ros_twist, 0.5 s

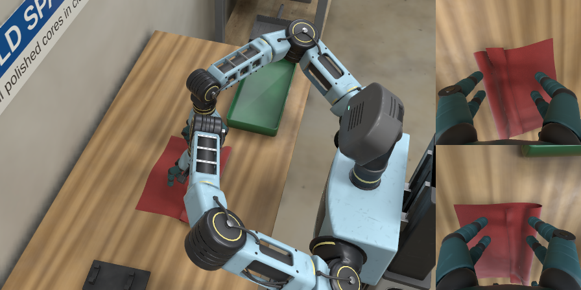R 478 -142 63, 0 0 -100, -100 -1 0, 64, tips 18 -41 131, 19 39 131, -19 39 131, -19 -40 131. L 461 26 73, 17 14 -98, 97 -19 14, 83, tips 19 50 132, 19 -49 132, -19 -48 132, -19 48 132. Base. Camera 171 681 1156, 19 -59 -79, -95 -31 0

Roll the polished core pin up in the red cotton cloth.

right_twist: {linear: {x: 0.030, y: -0.062, z: 0.013}, angular: {x: 0.00, y: 0.00, z: 0.00}}
right_gripper: {position: 0.067}
right_thumb: {thumb_x: 0.000, thumb_y: 0.000, thumb_z: 0.000}
right_index: {index_x: 0.000, index_y: 0.000, index_z: 0.000}
right_middle: {middle_x: 0.000, middle_y: 0.000, middle_z: 0.000}
right_ring: {ring_x: 0.000, ring_y: 0.000, ring_z: 0.000}
left_twist: {linear: {x: -0.016, y: -0.038, z: 0.021}, angular: {x: 0.45, y: -0.44, z: -0.56}}
left_gripper: {position: 0.096}
left_thumb: {thumb_x: 0.000, thumb_y: 0.000, thumb_z: 0.000}
left_index: {index_x: 0.000, index_y: 0.000, index_z: 0.000}
left_middle: {middle_x: 0.000, middle_y: 0.000, middle_z: 0.000}
left_ring: {ring_x: 0.000, ring_y: 0.000, ring_z: 0.000}
cmd_vel: {linear: {x: 0.000, y: 0.000}, angular: {z: 0.000}}
